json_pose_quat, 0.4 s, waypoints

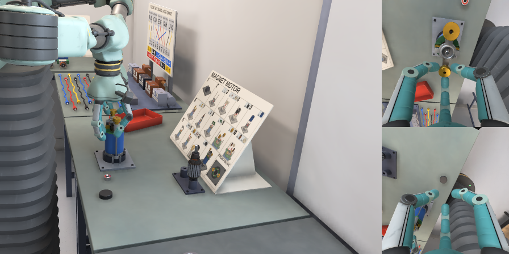R 378 -269 1000, 0 0 -100, -100 -2 0, 30, tips 0 -23 147, 20 11 147, -19 11 146. L 389 14 964, 0 1 -100, -68 -73 -1, 26, tips 0 20 145, 20 -11 146, -17 -11 146. Base. Camera 391 -1198 1378, 19 91 -36, 98 -18 8
{"right": {"position": [0.378, -0.269, 1.000], "rotation": [0.002, -0.714, 0.700, 0.001], "gripper": 0.030, "thumb": [0.000, -0.023, 0.147], "index": [0.020, 0.011, 0.147], "middle": [-0.019, 0.011, 0.146]}, "left": {"position": [0.389, 0.014, 0.964], "rotation": [0.004, -0.931, 0.366, 0.003], "gripper": 0.026, "thumb": [0.000, 0.020, 0.145], "index": [0.020, -0.011, 0.146], "middle": [-0.017, -0.011, 0.146]}, "base": [0.000, 0.000, 0.000]}

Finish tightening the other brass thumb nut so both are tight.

{"right": {"position": [0.378, -0.268, 1.000], "thumb": [0.000, -0.022, 0.146]}, "left": {"position": [0.389, 0.015, 0.963], "gripper": 0.029, "thumb": [0.000, 0.022, 0.146], "middle": [-0.019, -0.011, 0.146]}}
